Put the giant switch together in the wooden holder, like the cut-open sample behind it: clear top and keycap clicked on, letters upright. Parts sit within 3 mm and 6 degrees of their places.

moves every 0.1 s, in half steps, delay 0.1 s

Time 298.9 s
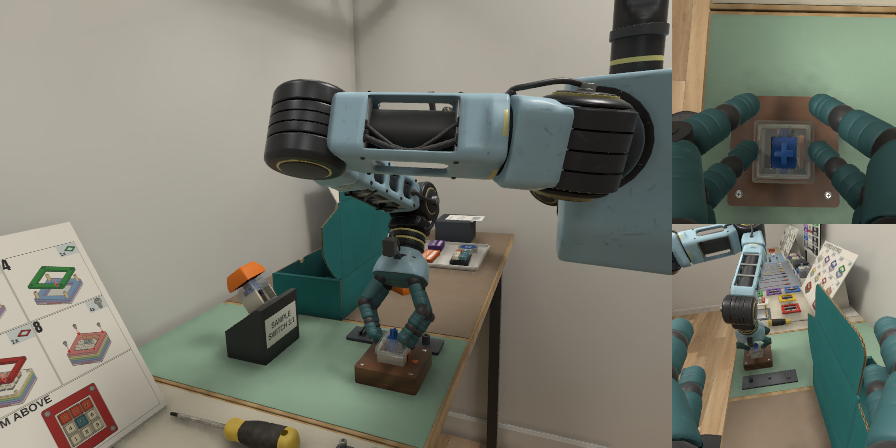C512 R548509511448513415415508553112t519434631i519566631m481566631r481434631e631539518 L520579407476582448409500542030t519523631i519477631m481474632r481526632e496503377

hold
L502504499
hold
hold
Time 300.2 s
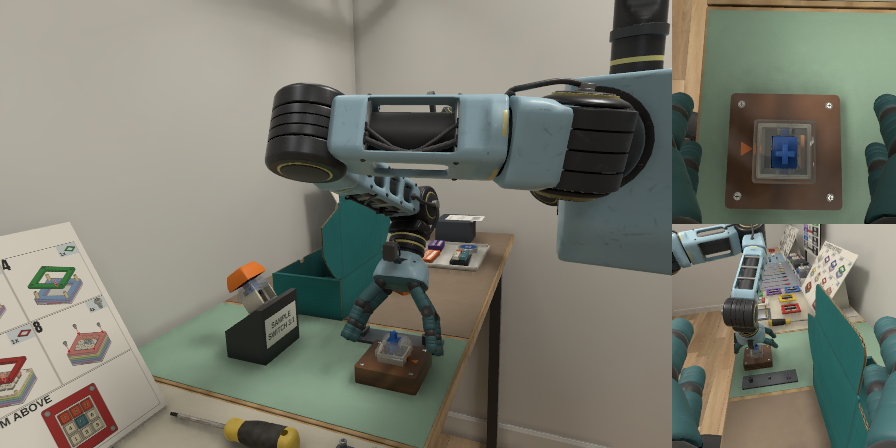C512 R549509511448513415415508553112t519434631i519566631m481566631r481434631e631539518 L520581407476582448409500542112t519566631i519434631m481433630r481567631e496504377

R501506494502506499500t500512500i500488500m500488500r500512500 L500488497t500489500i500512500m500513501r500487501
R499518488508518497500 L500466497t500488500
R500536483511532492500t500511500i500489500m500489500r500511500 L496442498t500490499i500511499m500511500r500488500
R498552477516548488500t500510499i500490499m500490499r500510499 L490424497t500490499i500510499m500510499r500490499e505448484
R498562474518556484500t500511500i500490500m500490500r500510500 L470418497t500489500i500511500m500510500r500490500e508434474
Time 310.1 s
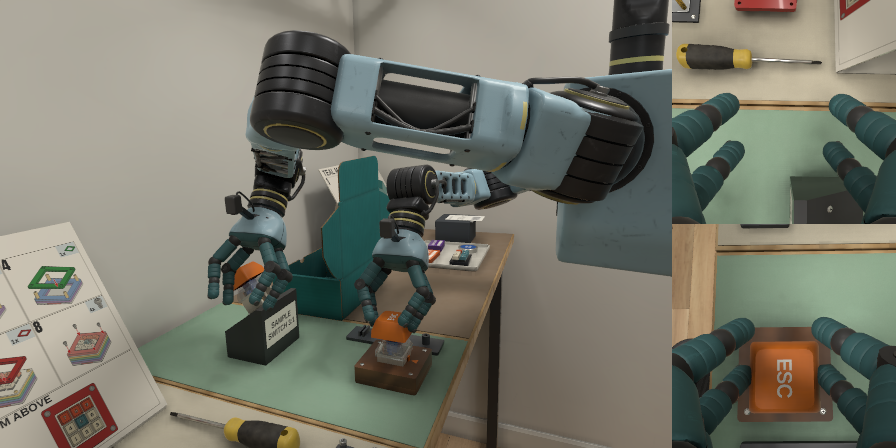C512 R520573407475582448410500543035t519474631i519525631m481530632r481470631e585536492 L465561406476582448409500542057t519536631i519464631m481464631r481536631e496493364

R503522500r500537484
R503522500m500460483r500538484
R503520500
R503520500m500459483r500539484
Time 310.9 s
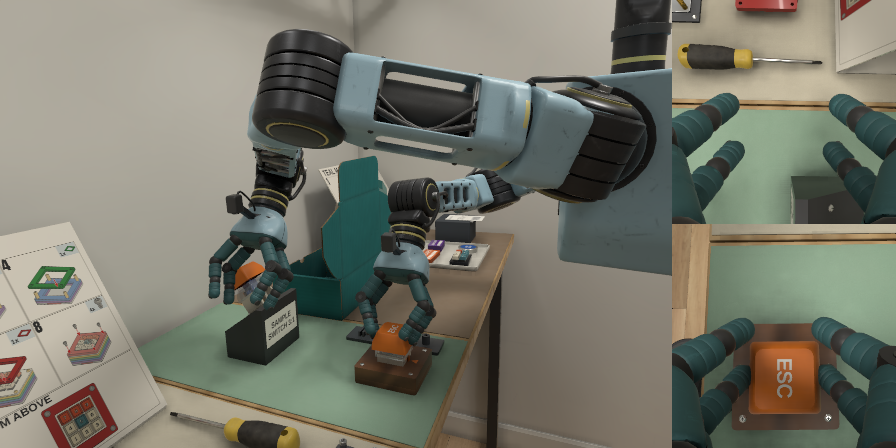C512 R520577407475582448410500543035t519474631i519525631m481530632r481470631e585538491 L465561406476582448409500542057t519536631i519464631m481464631r481536631e496493364

Rr500541482
hold
hold
R500520500
R500510500
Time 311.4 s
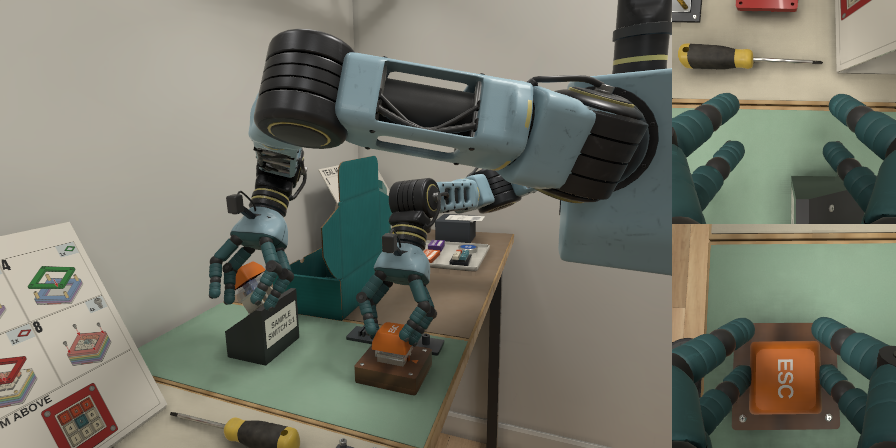C512 R520578407475582448410499543035t519474631i519525631m481531631r481471631e585538491 L466561406476582448409500542057t519536631i519464631m481464631r481536631e496493364

R500500500e503508498
R502490499
R502480499
R503472500
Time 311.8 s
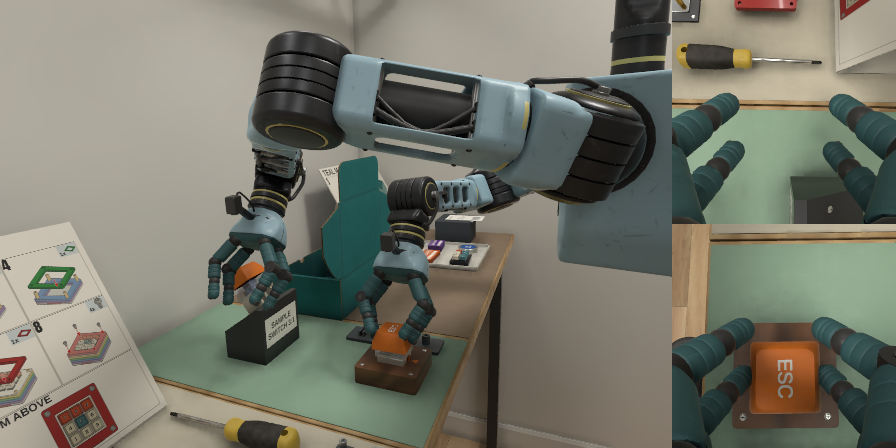C512 R520577407476582449410500543035t519474631i519525631m481530632r481471631e585538491 L465561406476582448409500542057t519536631i519464631m481464631r481536631e496493364

R504468499
R504472499
R503480500
R503488500
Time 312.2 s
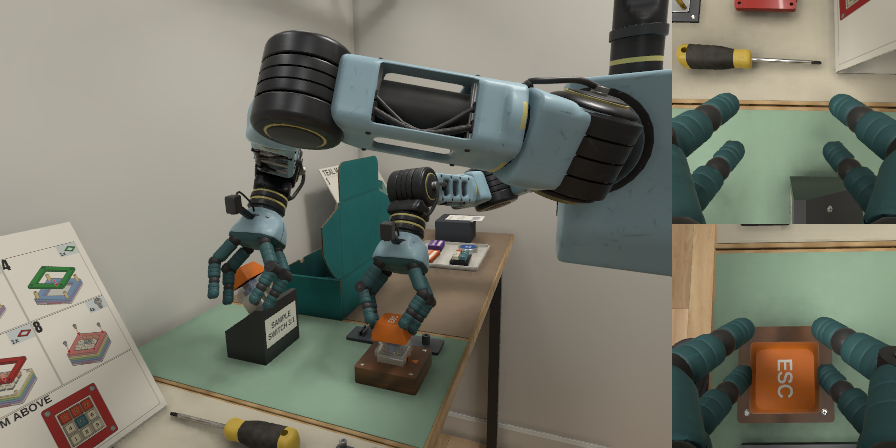C512 R520573407475582448410500543035t519474631i519525631m481530632r481471631e585536491 L465561406476582448409500542057t519536631i519464631m481464631r481536631e496493364

R503494500
hold
hold
hold
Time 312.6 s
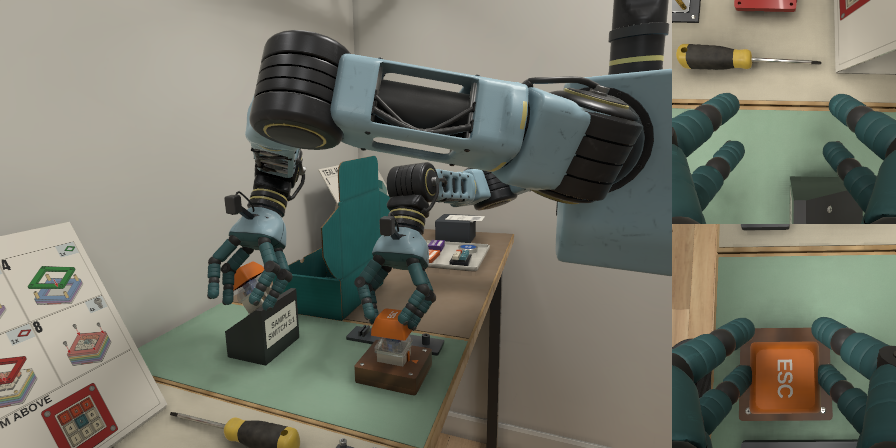C512 R520571407475582448410500543035t519474631i519525631m481530632r481471631e585536491 L465561406476582448409500542057t519536631i519464631m481464631r481536631e496493364

R503508500
R503516500
R503518500
R503514500
R503508500
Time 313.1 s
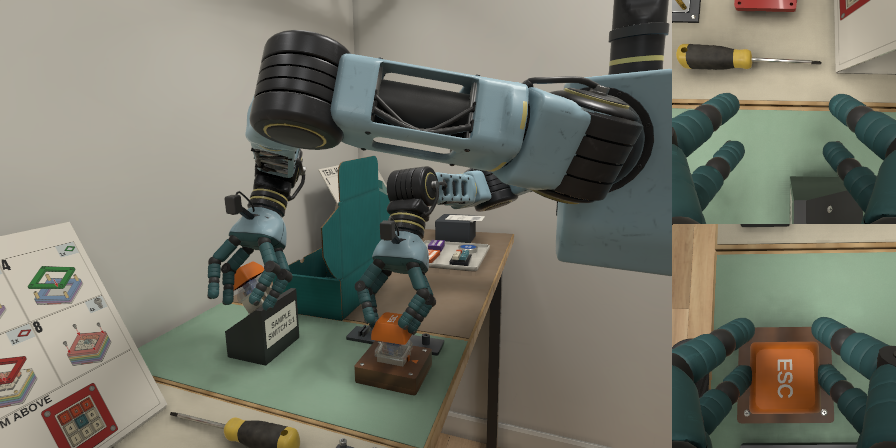C512 R520573407475582448410500543035t519474631i519525631m481530632r481471631e585537491 L465561406476582448409500542057t519536631i519464631m481464631r481536631e496493364

hold
hold
hold
hold
Rt500488500i500512500m500508499r500491500
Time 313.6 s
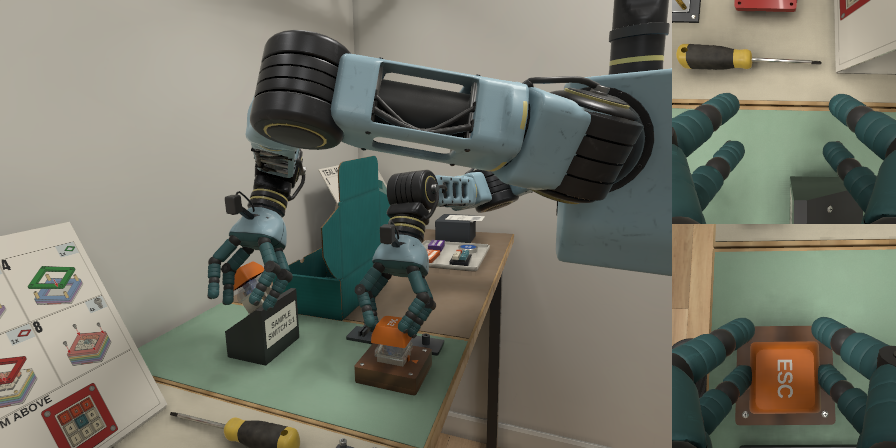C512 R520574407475582448410500543035t519474631i519525631m481530632r481471631e585537491 L465561406476582448409500542057t519536631i519464631m481464631r481536631e496493364

R503500500t500476500i500524500m500523499r500476499
Rt500467500i500534500m500539497r500459497
Rt500472499i500531499m500536497r500464497
Rt500483499m500519499r500481499
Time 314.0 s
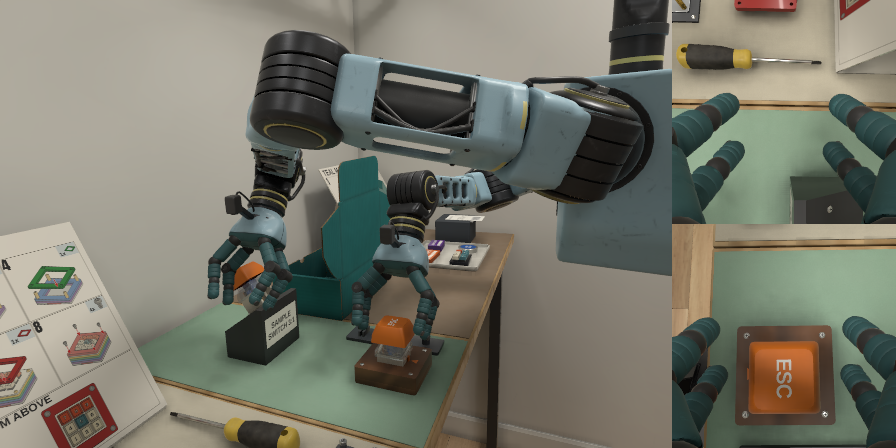C512 R520574407475582448410500543090t519445632i519551632m481556632r481443631e585537491 L465561406476582448409500542057t519536631i519464631m481464631r481536631e496493364

Ri500510499m500504500r500496500
Rr500502501
hold
hold
R503478500
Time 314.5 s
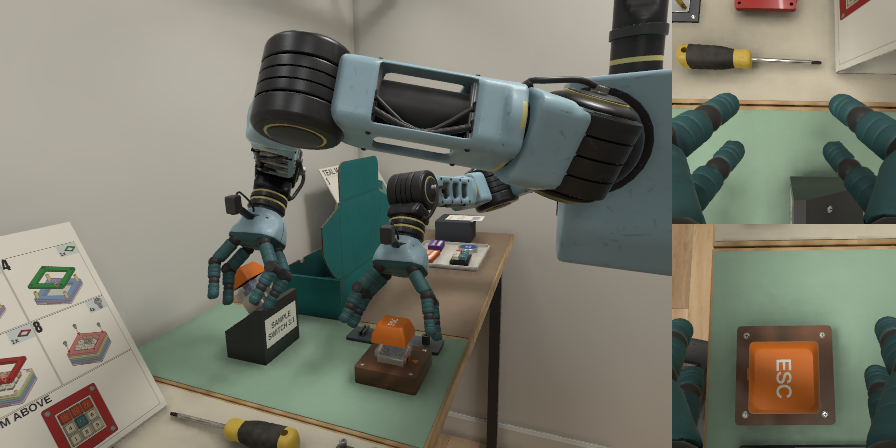C512 R520574407475582448410500543112t519434631i519566631m481566631r481434631e585537491 L465561406476582448409500542057t519536631i519464631m481464631r481536631e496493364

R504456499
R510432497
R519420492
R535422484
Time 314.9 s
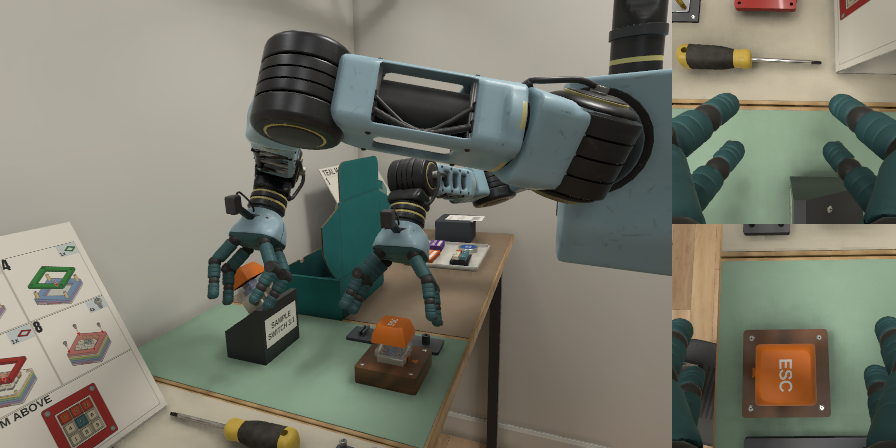C512 R520567407475582448410500543112t519434631i519566631m481566631r481434631e584535492 L465561406476582448409500542057t519536631i519464631m481464631r481536631e496493364

R550434476
R558454475
R554472476
R538486485500500500500
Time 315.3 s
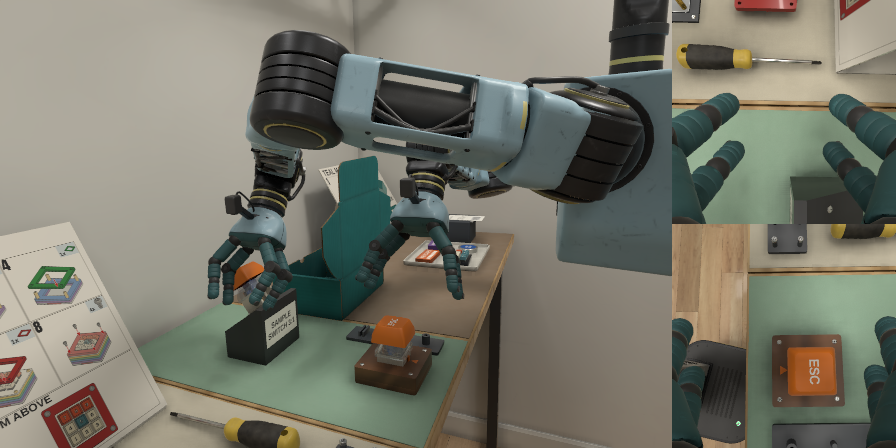C512 R528557403475582448410500544112t519434631i519566631m481566631r481434631e583530493 L465561406476582448409500542057t519536631i519464631m481464631r481536631e496493364

hold
hold
hold
hold
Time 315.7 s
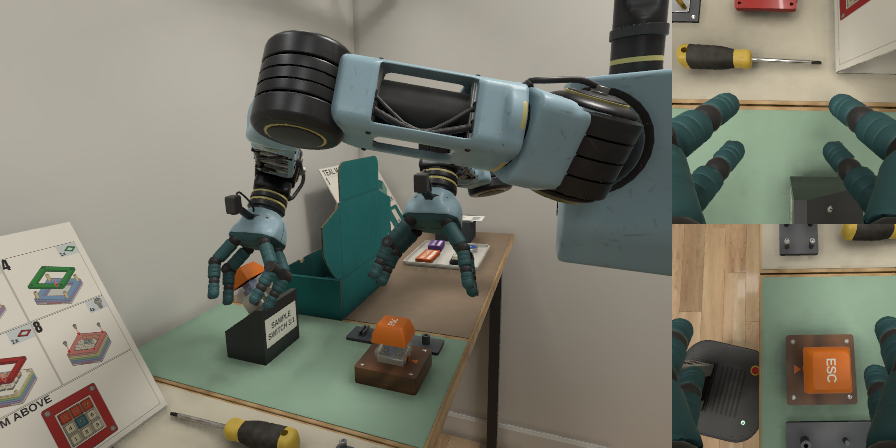C512 R531556402475582448410500544112t519434631i519566631m481566631r481434631e583529493 L465561406476582448409500542057t519536631i519464631m481464631r481536631e496493364

hold
hold
hold
hold
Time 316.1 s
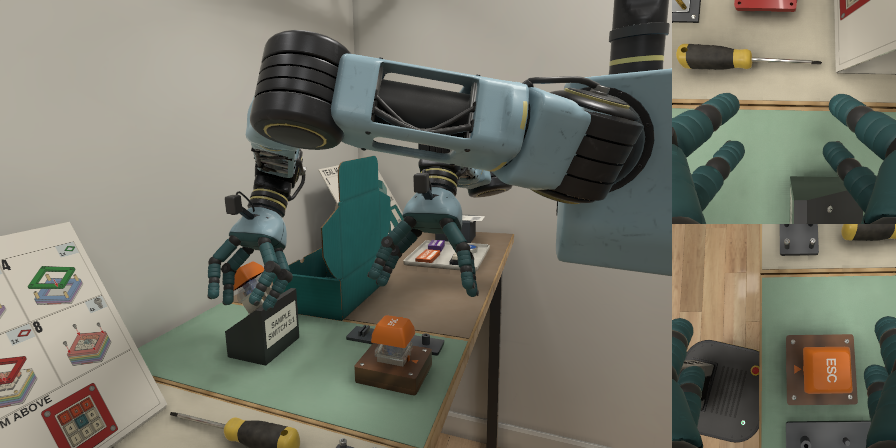C512 R531556402475582448410500544112t519434631i519566631m481566631r481434631e583530493 L465561406476582448409500542057t519536631i519464631m481464631r481536631e496493364

hold
hold
hold
hold
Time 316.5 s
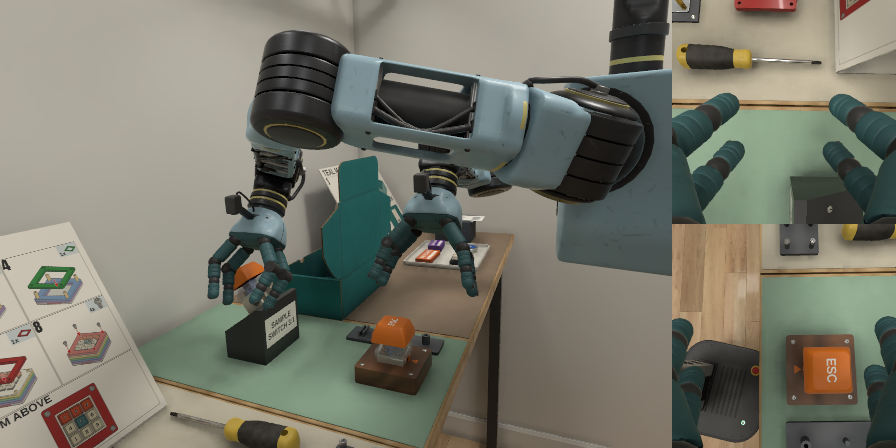C512 R531556402475582448410500544112t519434631i519566631m481566631r481434631e583530493 L465561406476582448409500542057t519536631i519464631m481464631r481536631e496493364

done
